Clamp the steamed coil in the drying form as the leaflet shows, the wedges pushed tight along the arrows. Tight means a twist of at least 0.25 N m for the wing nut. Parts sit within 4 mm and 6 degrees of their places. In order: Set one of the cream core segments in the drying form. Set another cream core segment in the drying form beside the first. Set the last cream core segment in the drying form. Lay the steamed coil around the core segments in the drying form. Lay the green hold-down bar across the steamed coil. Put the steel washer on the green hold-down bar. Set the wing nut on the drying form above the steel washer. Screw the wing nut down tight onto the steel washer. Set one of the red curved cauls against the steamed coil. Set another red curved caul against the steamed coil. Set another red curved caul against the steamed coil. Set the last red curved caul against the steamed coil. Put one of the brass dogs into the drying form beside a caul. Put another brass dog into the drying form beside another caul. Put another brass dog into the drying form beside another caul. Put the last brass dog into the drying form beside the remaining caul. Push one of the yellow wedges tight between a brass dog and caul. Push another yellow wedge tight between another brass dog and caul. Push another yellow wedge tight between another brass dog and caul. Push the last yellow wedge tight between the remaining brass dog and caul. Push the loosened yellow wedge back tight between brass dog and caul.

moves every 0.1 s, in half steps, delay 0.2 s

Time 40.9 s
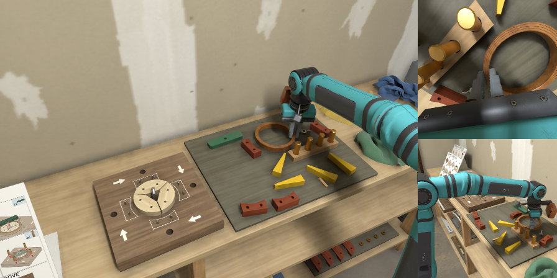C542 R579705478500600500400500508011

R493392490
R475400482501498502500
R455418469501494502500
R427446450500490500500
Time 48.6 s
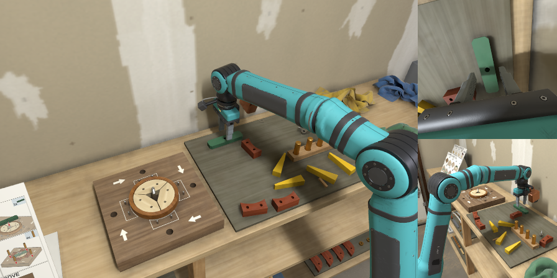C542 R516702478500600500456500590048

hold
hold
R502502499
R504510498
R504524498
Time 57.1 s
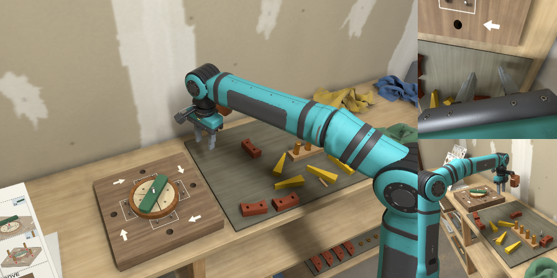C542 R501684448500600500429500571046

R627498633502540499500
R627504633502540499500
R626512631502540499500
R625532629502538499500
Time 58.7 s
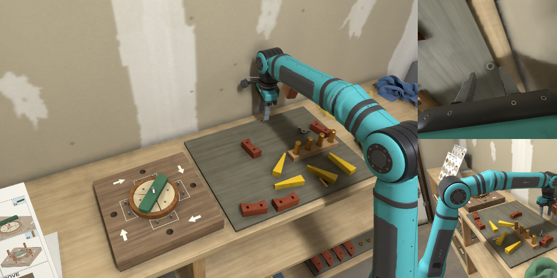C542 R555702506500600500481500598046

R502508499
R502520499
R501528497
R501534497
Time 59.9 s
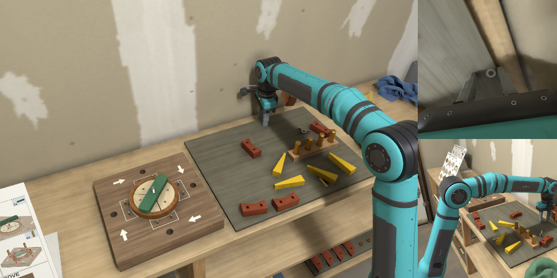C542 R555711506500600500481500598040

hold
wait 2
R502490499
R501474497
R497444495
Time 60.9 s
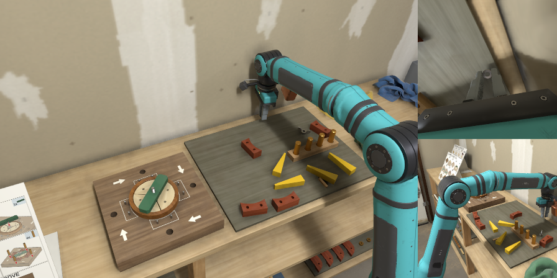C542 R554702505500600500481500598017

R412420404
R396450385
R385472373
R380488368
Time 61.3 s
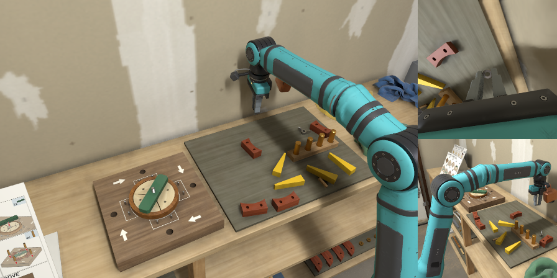C542 R545688495501600500481500598017

R378496365
R378498365
R377500366
R377498366
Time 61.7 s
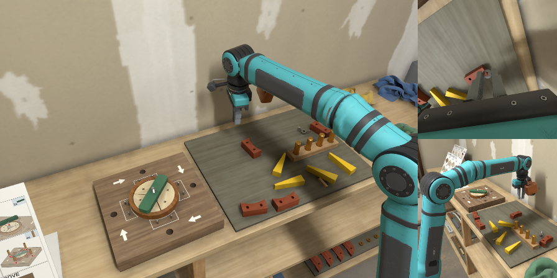C542 R523684471501600500481500598017

R377498366
R377500366
R377498366
R377500366
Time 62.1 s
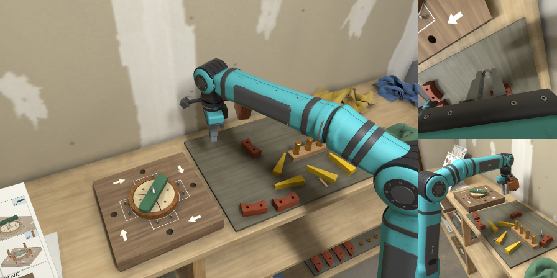C542 R502684449501600501481500598017

R377498366
R380500368
R382500372
R397508387
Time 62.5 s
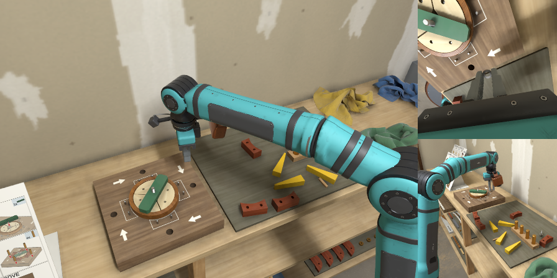C542 R482684427501600501481500598017

R412516404
R437518431
R458514454
R478506475
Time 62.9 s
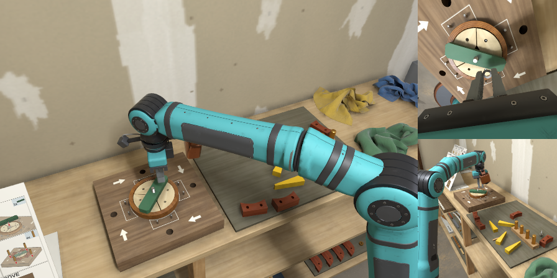C542 R465686409501600500481500598017

hold
hold
hold
hold
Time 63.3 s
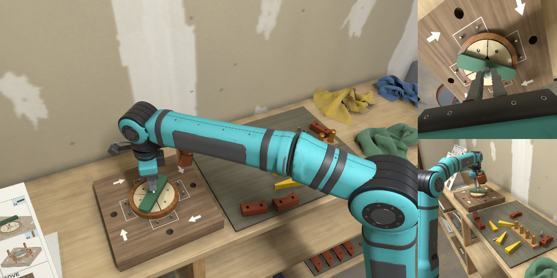C542 R460688404500600500481500598017

R503502496
R503506496
R503512496
R504516498
R504520498
R504520498
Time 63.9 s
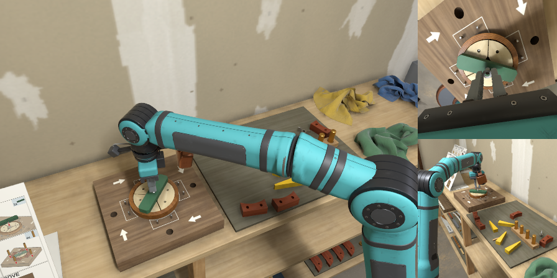C542 R460689404500600500481500598017

R502516499
R502512499
hold
hold
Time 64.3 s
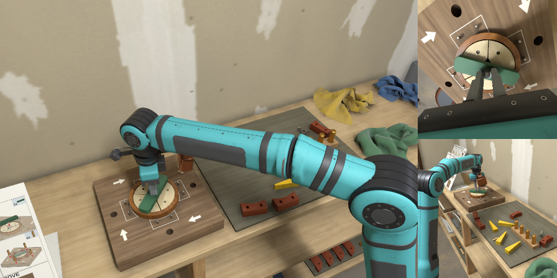C542 R461692404500600500481500598017

hold
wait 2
R503498496500500500511
hold
hold
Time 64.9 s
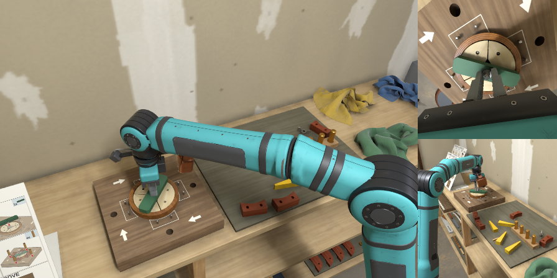C542 R461693404500600500481500598017

hold
R502496499
R502486499
R504474500
R513456504501494502500
R526446511501488502500
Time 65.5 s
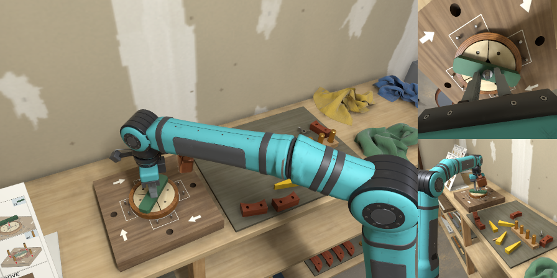C542 R461693404500600500481500598028

R549454529501474502500
R572468544500462500507
R603484564500446500500
R625492577500434500500
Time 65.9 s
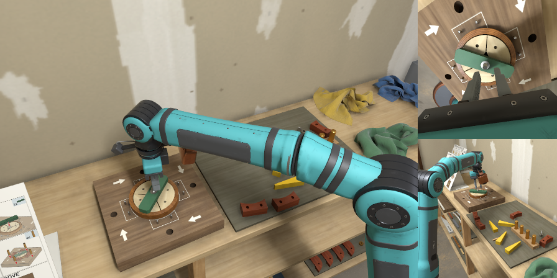C542 R464686406500600500475500597028

R643496586500426500500
R651498591502422499500
R653498592502420499500
R652498595502420499500
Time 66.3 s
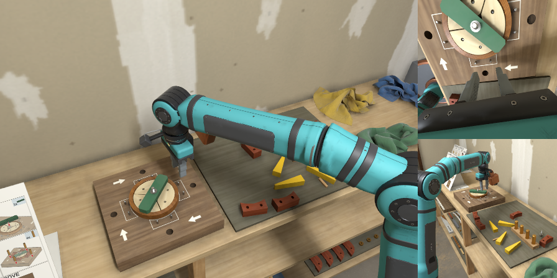C542 R482684418499600499444500583035

R652496595502420499500
R655496596502420499500
R654496594502420499500
R654498594502420499500
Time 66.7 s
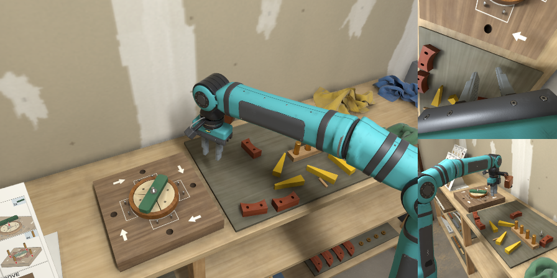C542 R507685434499600499413500549035

R652498595502420499500
R653498596502420499500
R655496596502420499500
R655498596502418499500
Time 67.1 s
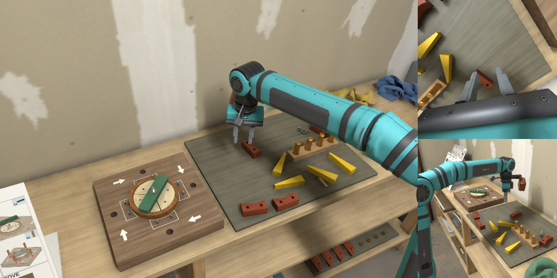C542 R532685450500600499400500505035

R655506596502418499500
R653518596502420499500
R651540596502422499500
R646560591502424499500
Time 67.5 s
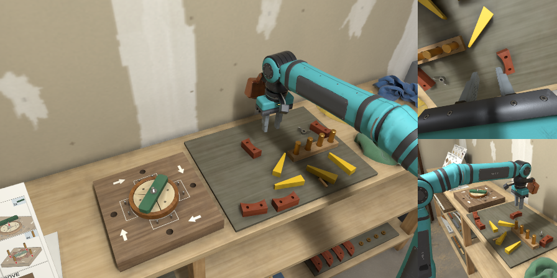C542 R557685466500600499409499459035

R629572580502432499500
R609568568502442499500
R578548547502458499500
R552528532501472497500
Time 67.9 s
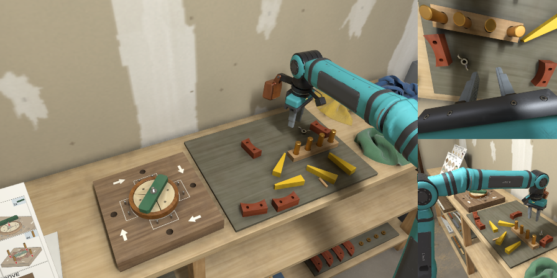C542 R581693481499600500435499424035

R529510517
hold
hold
hold
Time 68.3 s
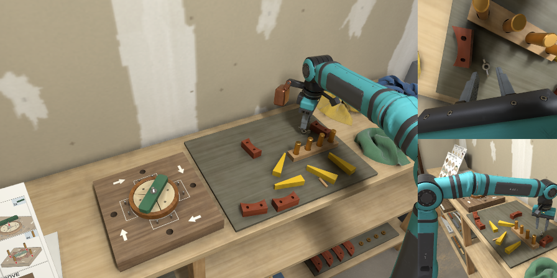C542 R592700488500600500452500412035

hold
R499504498500502500500
R498510496501504502500
R498522496
R501532497
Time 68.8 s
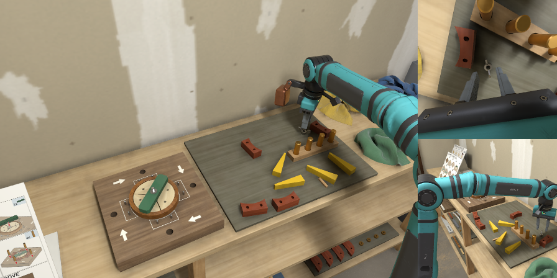C542 R592700489500600500452500412035

R501540497500502500500
R502542499
R501532497
R501522497
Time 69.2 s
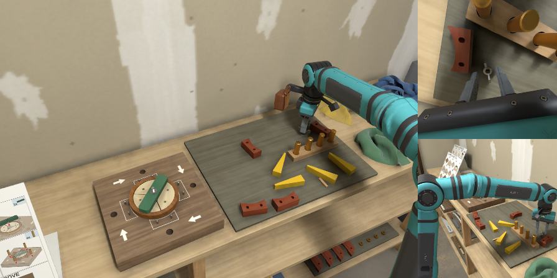C542 R592706488500600500450500413035

R501510497
hold
hold
R500498500500500500465
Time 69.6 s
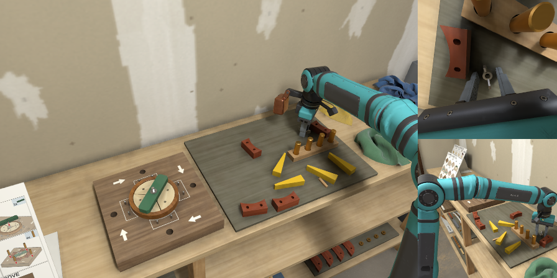C542 R592710488500600500450500413035

hold
hold
hold
hold
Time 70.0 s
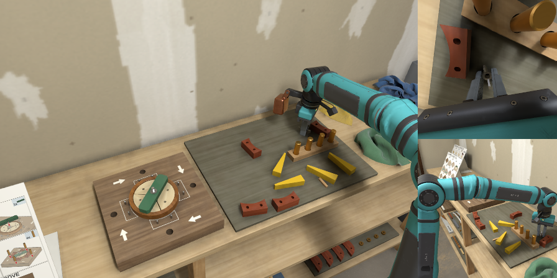C542 R592710488500600500450500413018

hold
R501488497
R501474497
R497446495
R492422493
R476402483
R458394470500502500500
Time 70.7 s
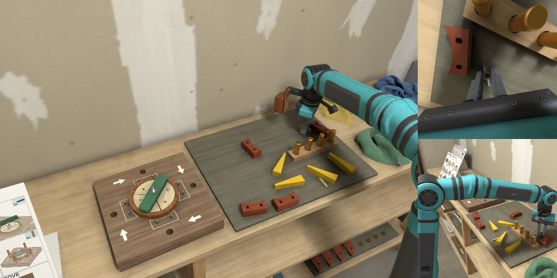C542 R592708488500600500450500413017

R431400453
R407416438500504500500
R383442425500504500500
R368466415500504500500
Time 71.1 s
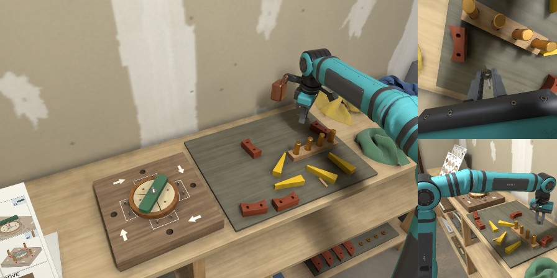C542 R586691484500600500449500414017

R360484408500504500500
R357494405499504503500
R357498405499506503500
R356498408499506503500
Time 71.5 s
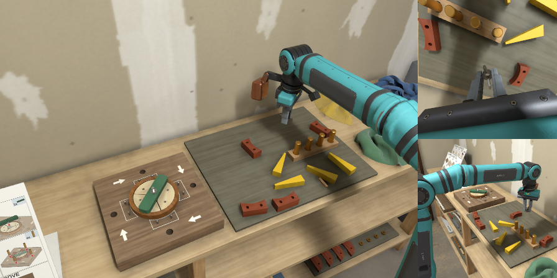C542 R565683471501600501448501415017

R358498407
R355498406499506503500
R357500405
R357498405499506503500
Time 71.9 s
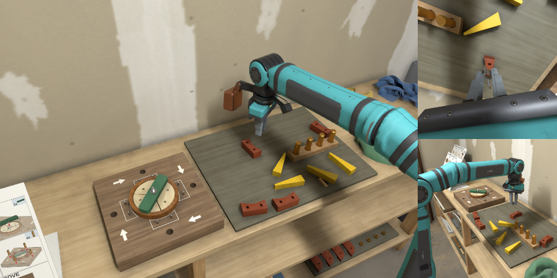C542 R541683456501600500445501417017

R358500407
R356498408498506501500
R356500408
R357498405500506500500
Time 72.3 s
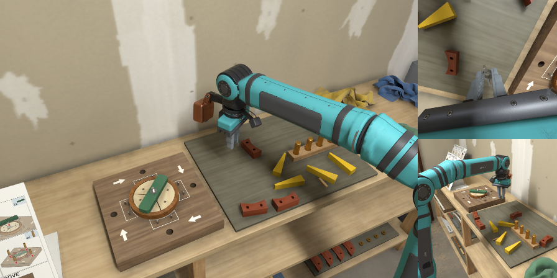C542 R520683442500600500443501418017

R357498405501506502500
R357498405
R358498409499506503500
R366502414
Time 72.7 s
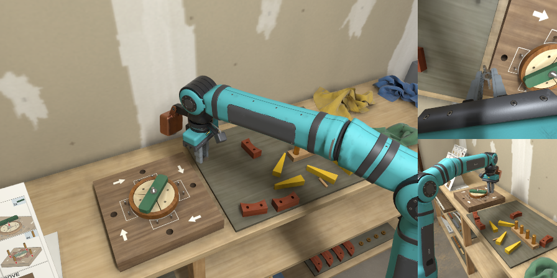C542 R493683425501600501440501420017

R382508424498504501500
R403514438498504501500
R431516454
R455512469
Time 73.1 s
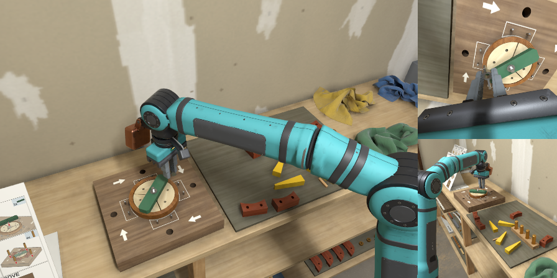C542 R471684411500600501438501422017

R477504482
R491500491
hold
hold
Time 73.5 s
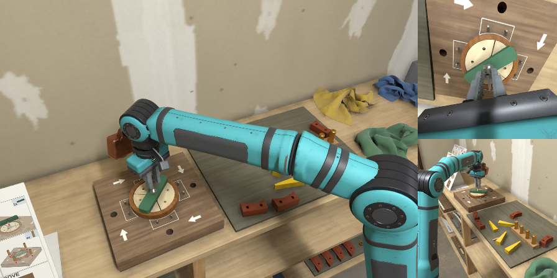C542 R461686405500600500437500422017

hold
R502502499
R502508499
R502516499
R502522499
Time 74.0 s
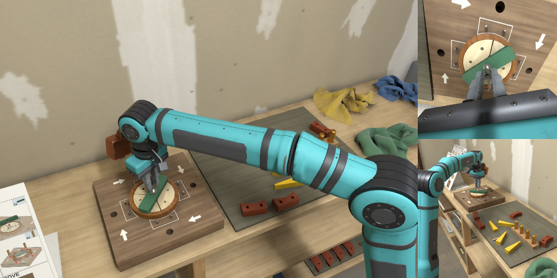C542 R460687404500600500437500422017

R504520498
R504516498
R502510499
hold
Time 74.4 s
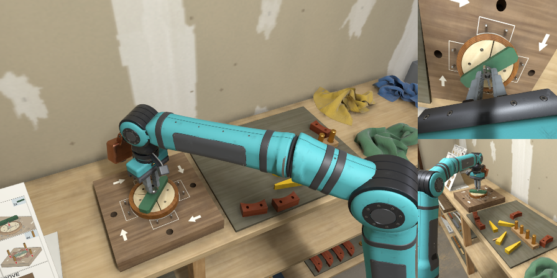C542 R461690404500600500437500422017

hold
R502500499501516502500
R502500499501536502500
R502500499500570500500
R502500499500598500500
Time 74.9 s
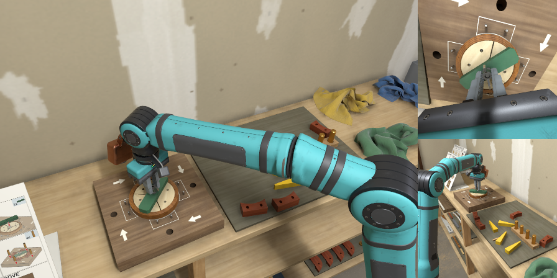C542 R461691404500600500436500423017

R502500499500622500500
R502500499500632500500
R502500499500636500500
R502500499500638500500
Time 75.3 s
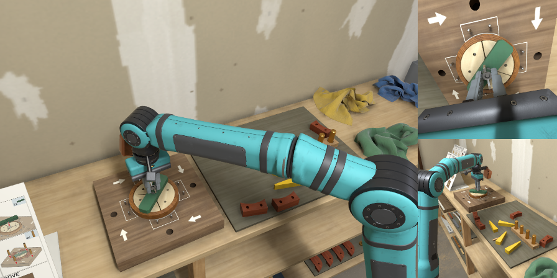C542 R461691404500600500408500462017

R502500499500638500500
R502500499500638500500
R502500499500638500500
R502500499500638500500
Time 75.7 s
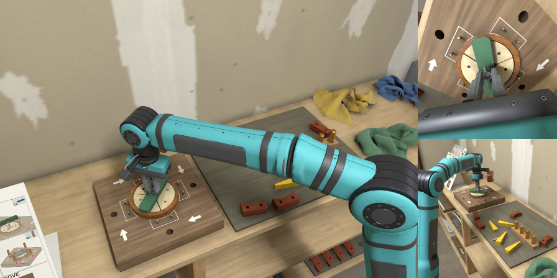C542 R461691404500600500404500529017

R502500499500636500500
R502500499500628500500
R502500499500604500500
R502500499500576500500
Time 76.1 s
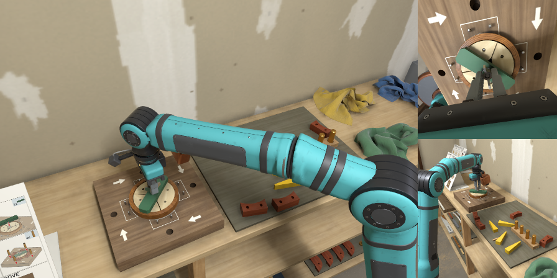C542 R460691404500600500462500592017

R502500499500544500500
R502498499500522500500
hold
hold
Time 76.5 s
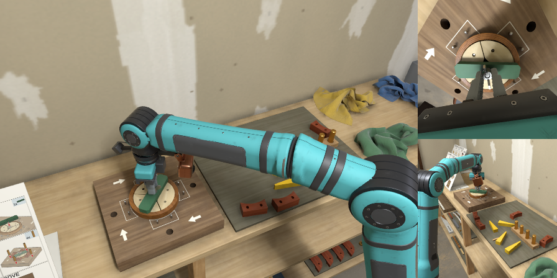C542 R460691404500600500511500599017

hold
R502500499500500500538
hold
hold
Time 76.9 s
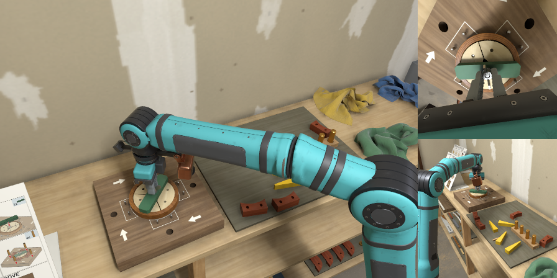C542 R460691404500600500514500599017

hold
R503494496
R501490488
R500486482
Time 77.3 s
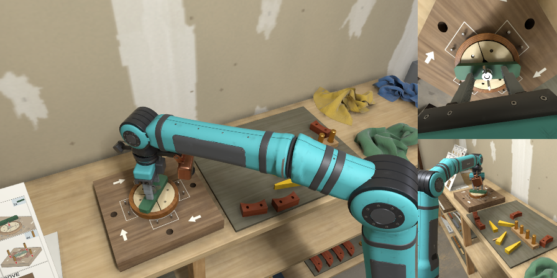C542 R460692404500600500514500599055

R509486482500492500500
R521490485500480500500
R538494483500462500500
R549496473501446502500
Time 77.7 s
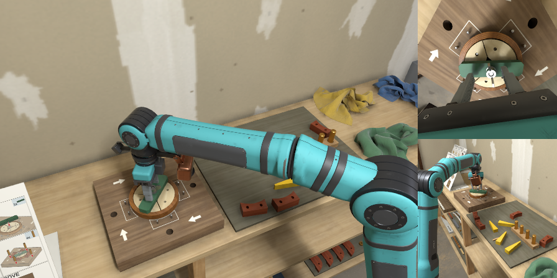C542 R461690402500600500512500599055

R548496462501436502500
R535498455500430500500
R515498454500428500500
R497498459500428500500
